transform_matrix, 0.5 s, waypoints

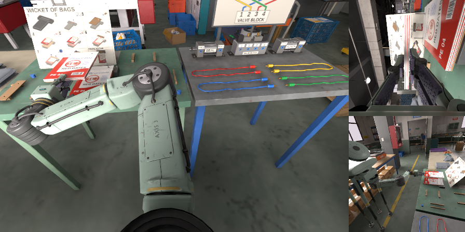R 803 351 116, 100 1 0, 0 0 -100, 10. Base. Camera 237 -9 449, 70 -8 -71, -11 -99 0
matrix: 0.008 -0.004 1.000 0.803 -1.000 0.004 0.008 0.351 -0.004 -1.000 -0.003 0.116; gripper: 0.010
base: 0.000 0.000 0.000

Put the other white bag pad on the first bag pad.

matrix: 0.005 0.018 1.000 0.802 -1.000 0.001 0.005 0.297 -0.001 -1.000 0.018 0.094; gripper: 0.000
